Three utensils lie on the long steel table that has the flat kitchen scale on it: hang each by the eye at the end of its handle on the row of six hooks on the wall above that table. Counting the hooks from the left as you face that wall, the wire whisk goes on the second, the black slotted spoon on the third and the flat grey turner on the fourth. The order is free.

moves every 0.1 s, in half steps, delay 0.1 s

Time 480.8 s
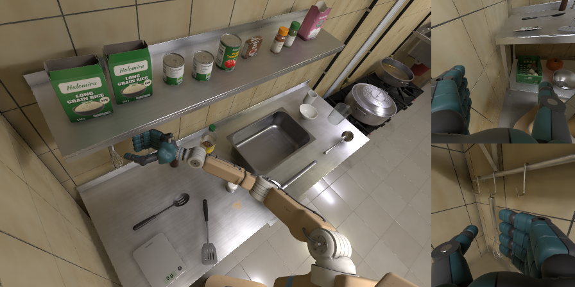C554 R457725391402506518518509598048t500428681i543502677m514502677r486502677l457502677e600733354 L565812178427543553563512577156t500597680i543407683m514407683r486407683l457407683e684742148

hold
hold
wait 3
R502498498
R500498498
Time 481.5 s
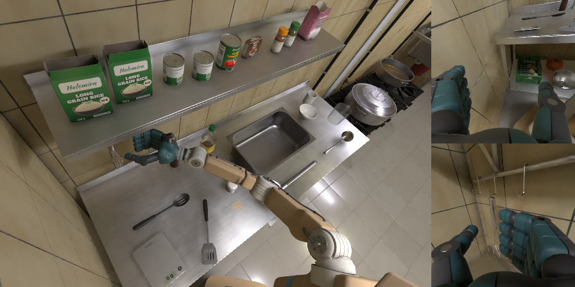C554 R457725391402506518518509598048t500428681i543502677m514502677r486502677l457502677e600733354 L565812178427543553563512577156t500597680i543407683m514407683r486407683l457407683e684742148

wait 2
R503494495
hold
R503504495e496510499 L502508498e498512502
R503522495e496526499 L502526498e498528502
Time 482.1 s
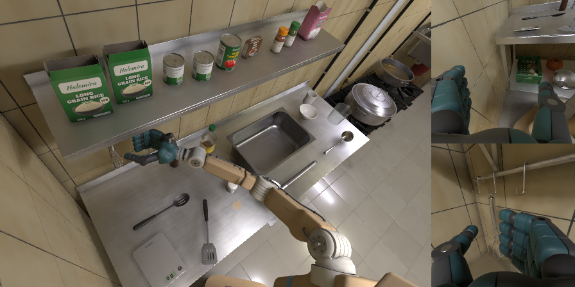C554 R457725391402506518518509598048t500428681i543502677m514502677r486502677l457502677e600733354 L565812178427543553563512577156t500597680i543407683m514407683r486407683l457407683e684742148

R503540495e498540498 L502540498e496542503
R504546497e497544496 L502548498e496546503
R502544498500500500500e495544497 L502546498e496546503
R503538495e496542499 L502540498e498544502
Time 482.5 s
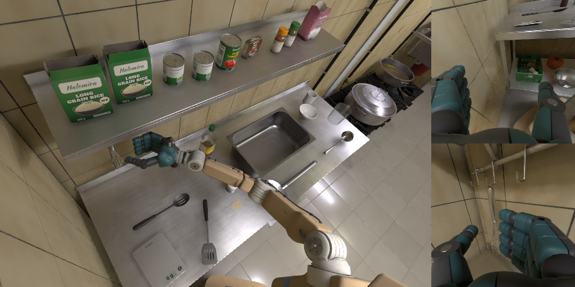C554 R457735391402506518518509598048t500428681i543502677m514502677r486502677l457502677e600743354 L565821178427543553563512577156t500597680i543407683m514407683r486407683l457407683e684752148

R503526495e496538503 L502530498e502538500
R504508497e496522503 L502514498e504524499
hold
hold
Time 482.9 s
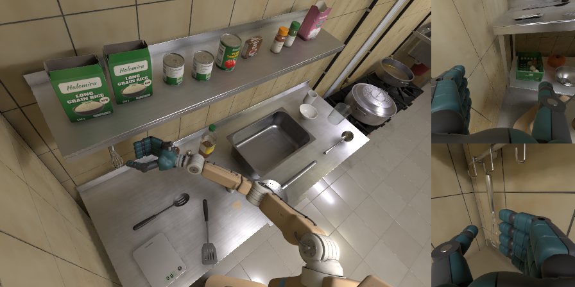C554 R457740391402506518518509598048t500428681i543502677m514502677r486502677l457502677e600748354 L565827178427543553563512577156t500597680i543407683m514407683r486407683l457407683e684757148

hold
hold
R500500492505498493500
R500504490512496487500
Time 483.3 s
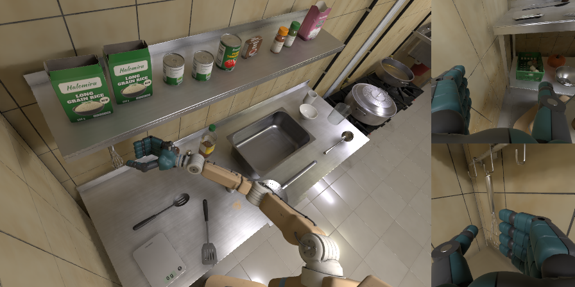C554 R457740391402507518518509598048t500428681i543502677m514502677r486502677l457502677e599748354 L565827178427543553563512577156t500597680i543407683m514407683r486407683l457407683e684757148

R499508486521492482500
R498514482526488477500
R500516478531484471500
R501520475537480468500
